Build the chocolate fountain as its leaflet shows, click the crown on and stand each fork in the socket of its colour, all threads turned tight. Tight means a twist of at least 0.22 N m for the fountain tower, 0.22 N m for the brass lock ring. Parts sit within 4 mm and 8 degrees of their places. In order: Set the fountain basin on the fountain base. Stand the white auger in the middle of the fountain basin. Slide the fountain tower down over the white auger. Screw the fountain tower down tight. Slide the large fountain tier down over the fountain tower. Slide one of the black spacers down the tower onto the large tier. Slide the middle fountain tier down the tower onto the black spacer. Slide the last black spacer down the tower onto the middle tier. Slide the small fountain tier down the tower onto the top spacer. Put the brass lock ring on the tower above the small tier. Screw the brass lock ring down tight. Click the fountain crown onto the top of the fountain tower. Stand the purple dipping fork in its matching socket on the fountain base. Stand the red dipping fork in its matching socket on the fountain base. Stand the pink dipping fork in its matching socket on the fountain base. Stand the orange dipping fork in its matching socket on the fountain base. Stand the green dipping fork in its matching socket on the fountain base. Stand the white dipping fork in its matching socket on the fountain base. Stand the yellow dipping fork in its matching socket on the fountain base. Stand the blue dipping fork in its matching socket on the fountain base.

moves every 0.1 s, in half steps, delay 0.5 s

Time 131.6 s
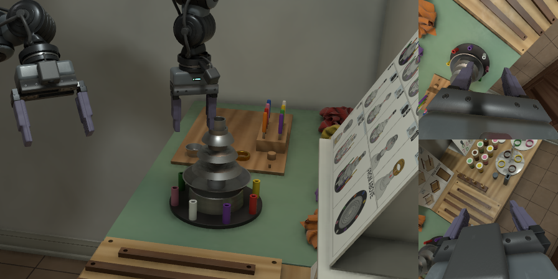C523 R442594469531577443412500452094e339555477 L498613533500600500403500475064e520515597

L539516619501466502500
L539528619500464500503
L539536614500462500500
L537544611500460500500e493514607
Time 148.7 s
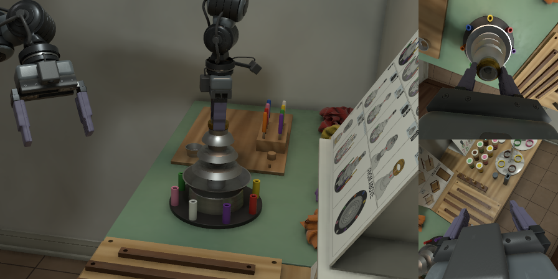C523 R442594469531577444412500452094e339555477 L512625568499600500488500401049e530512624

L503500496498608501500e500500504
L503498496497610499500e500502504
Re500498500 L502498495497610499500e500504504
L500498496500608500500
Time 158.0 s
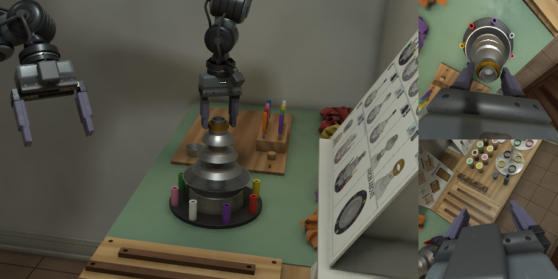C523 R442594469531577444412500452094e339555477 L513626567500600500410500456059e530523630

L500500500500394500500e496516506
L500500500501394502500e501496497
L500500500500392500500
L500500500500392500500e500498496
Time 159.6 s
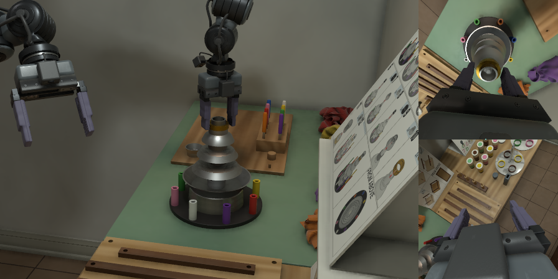C523 R442594469531577444412500452094e339555477 L513626567500600500581500559059e528529633

hold
hold
hold
L497500499500528500500
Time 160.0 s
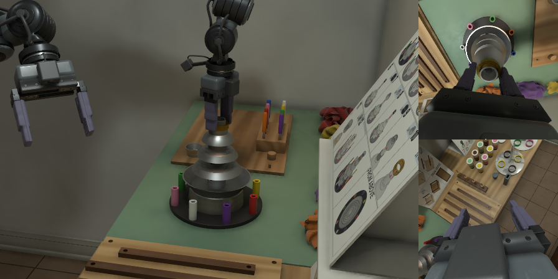C523 R442594469531577444412500452094e339555477 L513626568500600500558500581050e528531633

L497500499500558500500
L497500499500582500500e505482491
L500500500500600500500
L500500500500606500500
L500500500500606500500e505476491
L500500500500608500500
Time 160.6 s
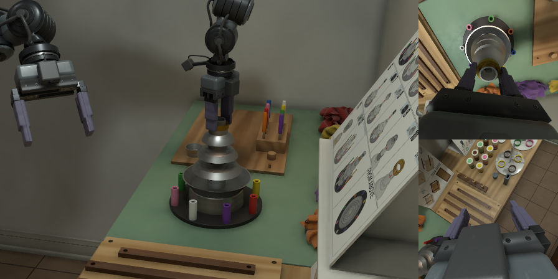C523 R442594469531577444412500452094e339555477 L513626567500600500570500571050e528530633

L500500500500608500500
L501500502500606500500e503476488
L503500501500606500500
L503500501500608500500
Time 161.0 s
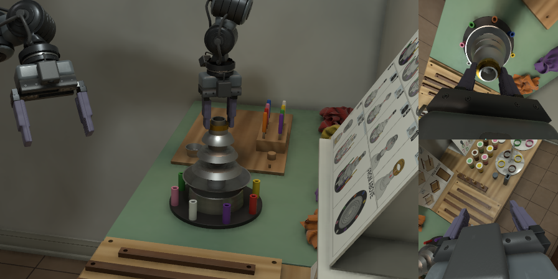C523 R442594469531577444412500452094e339556477 L513626567500600500600500504050e529525631

L502500499499608498500
L504500498499608498500e501470484
L504500498499608498500
L504500498499606498500
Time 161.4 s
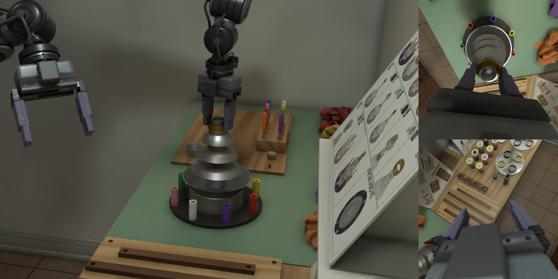C523 R442594469531577444412500452094e339556477 L512626567500600500577500436050e530521629

L504500498499606498500
L503500496500606500500e499490494
Re500500500 L503500496500608500500
L503500496497608499500e500498500
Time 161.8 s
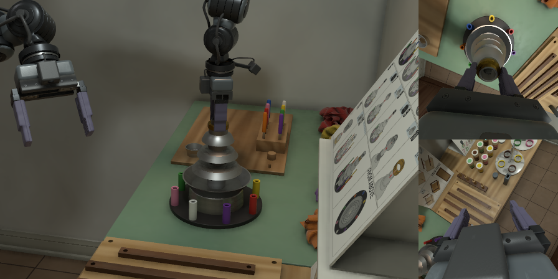C523 R442594469531577444412500452094e339555477 L512626568500600500493500400050e530514625

L503500496497604499500
L501500497498578501500
L501500502502466499500e500504500
hold
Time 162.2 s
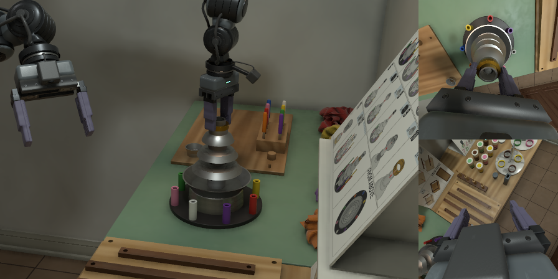C523 R442594469531577444412500452094e339555477 L512626568500600501429500430050e530512624

hold
L500500500
hold
L500500500500510500500
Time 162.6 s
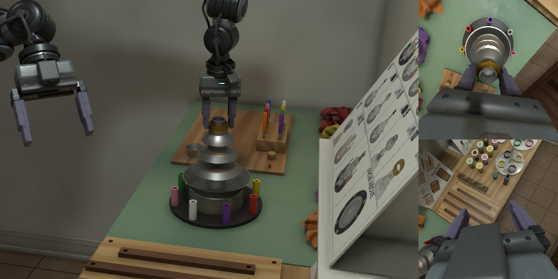C523 R442594469531577443412500452094e339555477 L513626567500600500401500489051e530511623

L500500500500534500500e500500500
L500500500500554500500e501508506
L500500500498560501500
L500500500500554500500
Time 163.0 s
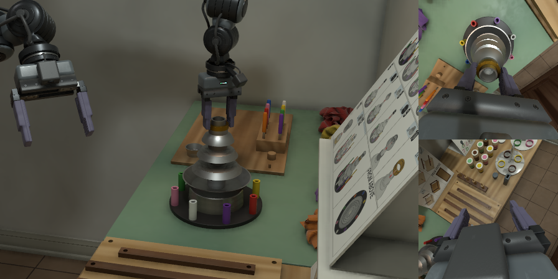C523 R442594469531577444412500452094e339555477 L513626568500600500405500468050e530511623

L500500500500540500500
L500500500500526500500
L500500500500514500500
hold
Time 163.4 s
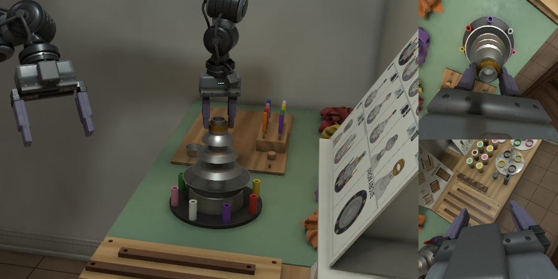C523 R442594469531577444412500452094e339556477 L513626568500600500400500496050e530512624

hold
L500500500500502500517
hold
hold
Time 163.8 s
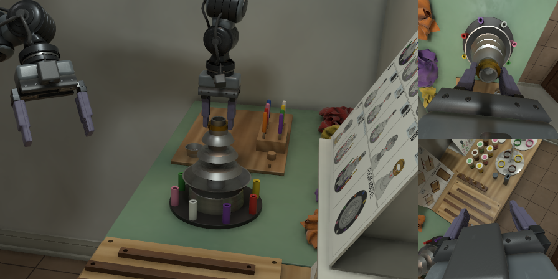C523 R442594469531577444412500452094e339556477 L513626568500600500402500522050e530511623

hold
hold
hold
hold
hold
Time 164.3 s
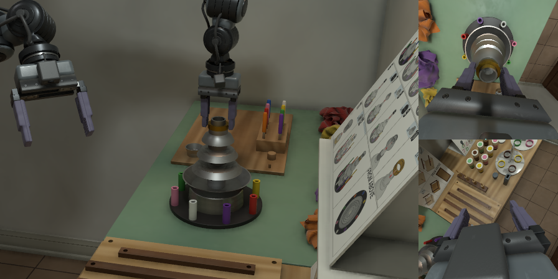C523 R442594469531577444412500452094e339556477 L513626568500600500403500522062e530511623

L501480502
L500460504
L497462517500498500500
L493476532500496500500
L487498557500494500500e506508555
L484522578500492500500e503532576
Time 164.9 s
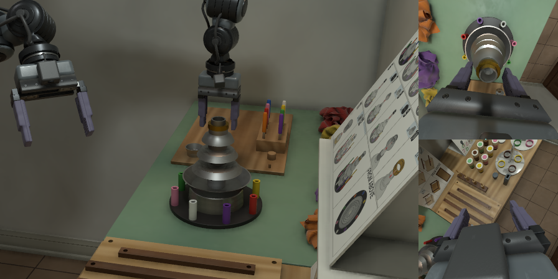C523 R442594469531577443412500452094e339556477 L512624568500600500403500523067e530509623

L479546596501490502500e499544587
L478560603500486500504e492554599
L476568604500484500500e482564606
L478572603500484500507e471562607
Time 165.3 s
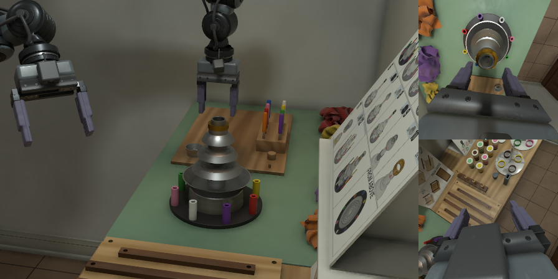C523 R442594469531577444412500452094e339556477 L512619573500600500402500521067e531506628

L480574602500484500500e462554602
L479574601500484500500e455546597
L479576601500486500500
L480578598500488500500e453530578
